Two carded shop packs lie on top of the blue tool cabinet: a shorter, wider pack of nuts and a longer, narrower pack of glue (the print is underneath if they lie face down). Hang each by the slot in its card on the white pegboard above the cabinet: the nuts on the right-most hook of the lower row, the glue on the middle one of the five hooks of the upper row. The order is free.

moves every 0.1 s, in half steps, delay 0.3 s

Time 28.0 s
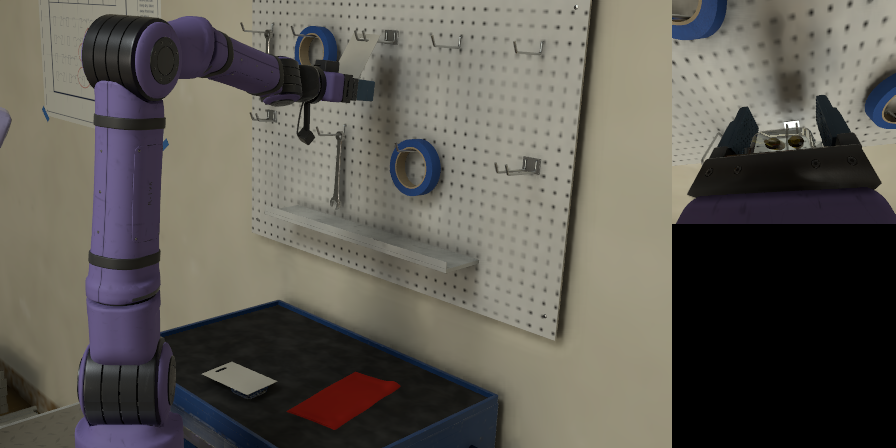C515 R513543667572512568431502573072e431520541

R516506516515500486500
R521506522518500481500
R523504523518500478500
R526504526519500477500
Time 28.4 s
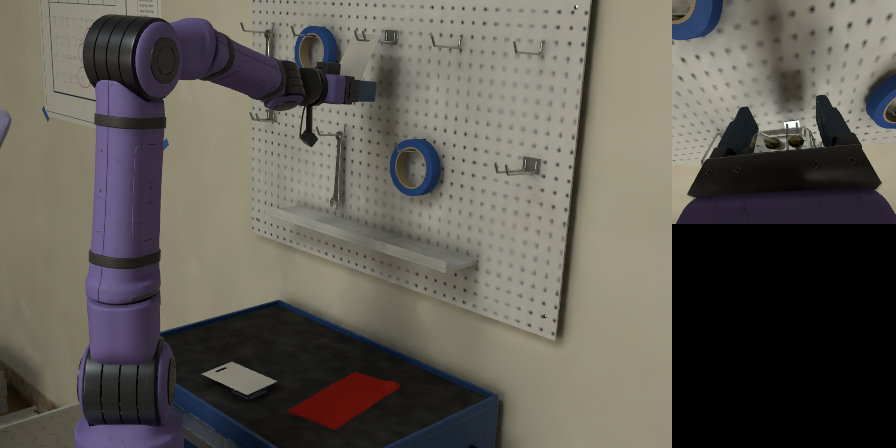C515 R515543669573505568432502573072e431520544

R523504526519498479500
R520502524518498481500
R518502520514498483500
R509504511508498489500
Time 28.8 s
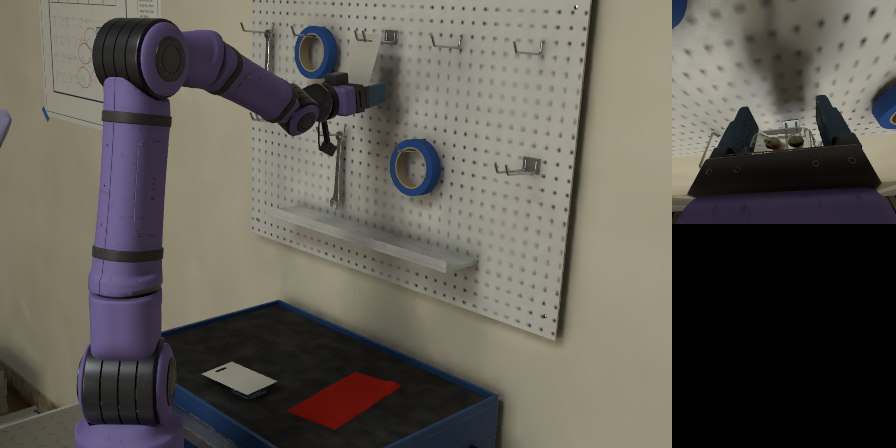C515 R521544674572484567432502574072e432521556

hold
R497506500
hold
R498498499500500500500
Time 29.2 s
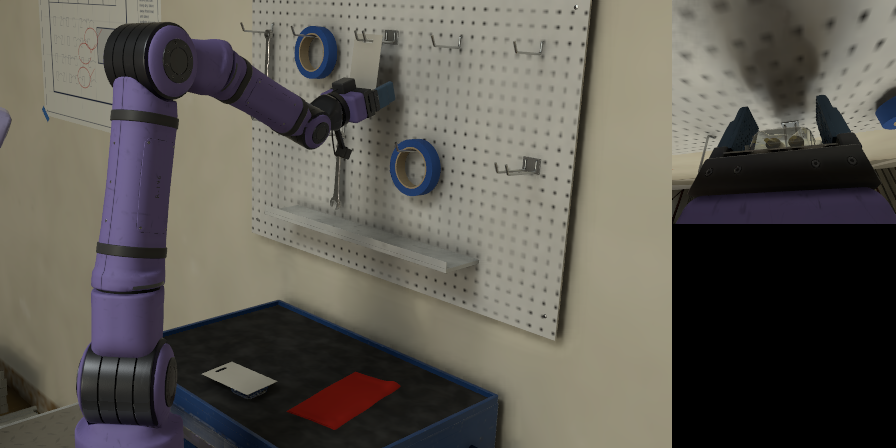C515 R524543676570473566432502573072e433523562

hold
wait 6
R497498498500500500522
hold
hold
